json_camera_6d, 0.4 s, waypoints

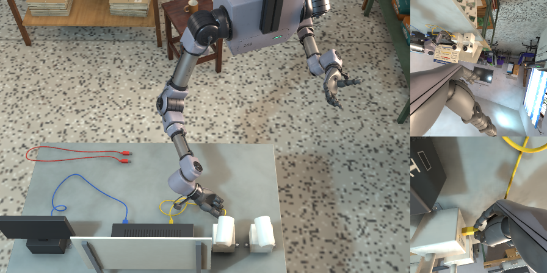R 67 308 1690, 79 57 -23, 14 20 97, 0, tips 14 47 123, 22 63 127, 5 44 70, -11 40 63, -27 37 57. L 543 -164 1692, 40 34 -85, 64 -77 0, 96, tips 15 12 123, 26 -105 124, 5 -106 125, -16 -106 122, -40 -102 103. Base. Camera 1605, 1 -59 -81
{"right": {"position": [0.067, 0.308, 1.690], "rotation": [-0.601, 0.795, -0.079, 0.137, 0.200, 0.970], "gripper": 0.000, "thumb": [0.014, 0.047, 0.123], "index": [0.022, 0.063, 0.127], "middle": [0.005, 0.044, 0.070], "ring": [-0.011, 0.040, 0.063], "little": [-0.027, 0.037, 0.057]}, "left": {"position": [0.543, -0.164, 1.692], "rotation": [0.655, 0.546, 0.523, 0.642, -0.767, -0.003], "gripper": 0.096, "thumb": [0.015, 0.012, 0.123], "index": [0.026, -0.105, 0.124], "middle": [0.005, -0.106, 0.125], "ring": [-0.016, -0.106, 0.122], "little": [-0.040, -0.102, 0.103]}, "base": [0.000, 0.000, 0.000]}

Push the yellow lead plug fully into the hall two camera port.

{"right": {"position": [0.066, 0.313, 1.682], "rotation": [-0.605, 0.790, -0.095, 0.137, 0.221, 0.966], "gripper": 0.000, "thumb": [0.016, 0.048, 0.122], "index": [0.021, 0.052, 0.123], "middle": [0.005, 0.044, 0.067], "ring": [-0.011, 0.040, 0.061], "little": [-0.027, 0.038, 0.055]}, "left": {"position": [0.542, -0.161, 1.690], "rotation": [0.654, 0.548, 0.522, 0.642, -0.767, -0.001], "gripper": 0.096, "thumb": [0.015, 0.012, 0.123], "index": [0.026, -0.105, 0.124], "middle": [0.005, -0.106, 0.125], "ring": [-0.016, -0.106, 0.122], "little": [-0.040, -0.102, 0.103]}, "base": [0.000, 0.000, 0.000]}
